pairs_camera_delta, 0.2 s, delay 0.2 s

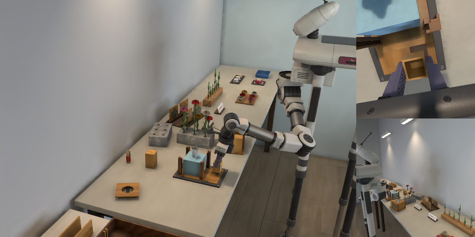R 185 206 1708, -22 86 46, 36 -37 85, 33. Base. Camera 1742, 2 -91 -40

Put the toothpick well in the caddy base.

position x=-2 y=+1 z=+12 rotation rx=-2.7 ry=-2.0 rz=+4.6 grip=-33 | base forward=+0 left=+0 turn_left=+0.0
